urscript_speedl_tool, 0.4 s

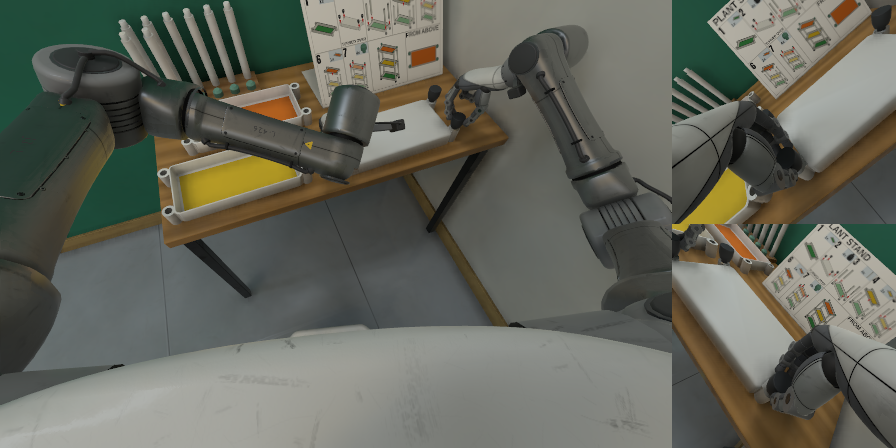R 318 515 592, 1 100 -1, -69 1 72, 27, tips 15 29 134, 26 72 135, 6 72 135, -10 43 69. L 15 514 468, 1 100 0, 24 0 -97, 26, tips 15 -29 134, 26 -72 136, 6 -71 135, -11 -43 69. Base. Head -6 61. Camera 589, 0 88 48, 100 0 0

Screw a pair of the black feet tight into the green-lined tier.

speedl(in_tool([-0.002, 0.001, 0.002, 0.00, 0.00, 1.85]), a=5) # right
rq_move(227) # right
set_thumb([0.001, 0.004, -0.003]) # right
set_index([-0.002, -0.008, -0.003]) # right
set_middle([0.000, -0.008, -0.002]) # right
set_ring([0.000, 0.000, -0.011]) # right
speedl(in_tool([0.001, -0.001, 0.001, -0.01, 0.00, 1.85]), a=5) # left
rq_move(228) # left
set_thumb([0.000, 0.000, 0.000]) # left
set_index([0.001, 0.008, -0.003]) # left
set_middle([-0.001, 0.007, -0.004]) # left
set_ring([0.000, -0.001, -0.012]) # left
set_base([0.000, 0.000, 0.000])
set_head([0.00, 0.00])
